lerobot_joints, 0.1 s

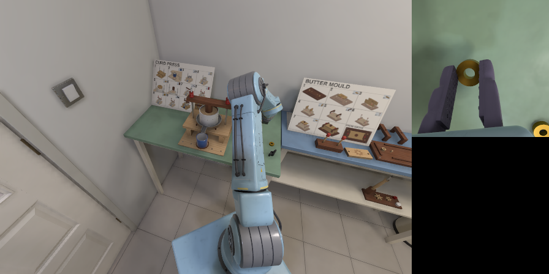R joints 19 54 -38 91 -99 -31 -47, 549 -448 61, 36 -34 -87, -69 -72 0, 24. Torso joints 537. Base. Head -23 46. Camera 14 153 676, 64 -27 -72, -39 -92 0
{"j1.pos": 19.2, "j2.pos": 53.6, "j3.pos": -37.8, "j4.pos": 91.1, "j5.pos": -99.5, "j6.pos": -30.9, "j7.pos": -47.3, "grip.pos": 33, "t1.pos": 537.3, "forward.pos": 0.0, "left.pos": 0.0, "turn_left.pos": 0.0, "pan.pos": -23.0, "tilt.pos": 45.9}

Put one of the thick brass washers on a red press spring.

{"j1.pos": 18.3, "j2.pos": 52.4, "j3.pos": -38.5, "j4.pos": 91.8, "j5.pos": -100.3, "j6.pos": -31.5, "j7.pos": -46.5, "grip.pos": 0, "t1.pos": 537.7, "forward.pos": -0.1, "left.pos": 0.0, "turn_left.pos": 0.0, "pan.pos": -23.1, "tilt.pos": 45.9}
